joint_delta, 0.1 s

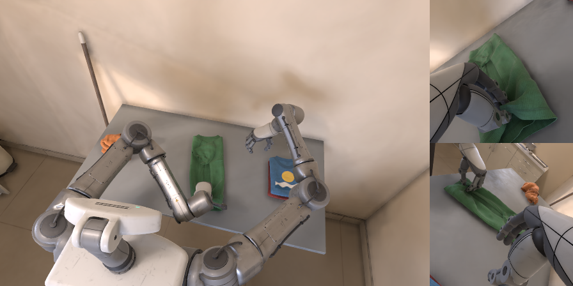R joints 68 55 -47 72 115 -93 -73, 686 -299 142, 0 0 -100, -26 97 0, 53, tips 13 16 134, 25 85 135, 7 86 135, -11 86 132. L joints 92 12 -102 124 52 -100 149, 447 -113 25, 3 1 -100, -97 -22 -4, 4, tips 17 -41 134, 25 -61 135, 7 -61 135, -11 -61 131. Torso joints 712. Base. Camera -61 -253 1104, 60 13 -79, 22 -97 1

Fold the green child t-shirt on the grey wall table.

R500500500500500500500501t500500500i500499500m500499500r500500500 L500499501503501497503510t499508501i500496500m500495501r500495500 B500500500
